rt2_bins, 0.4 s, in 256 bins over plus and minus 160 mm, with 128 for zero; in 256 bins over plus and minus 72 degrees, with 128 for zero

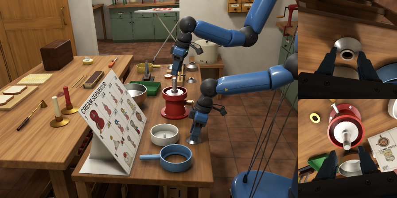R 561 -78 233, 24 -8 -97, 33 94 0, 48. L 495 170 29, 26 -2 -96, 7 100 0, 48. Base. Camera 583 1161 664, 9 -90 -42, -100 -7 -6

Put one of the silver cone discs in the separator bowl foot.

0 128 128 128 128 128 128 124 128 128 128 128 128 128 255 128 128 128
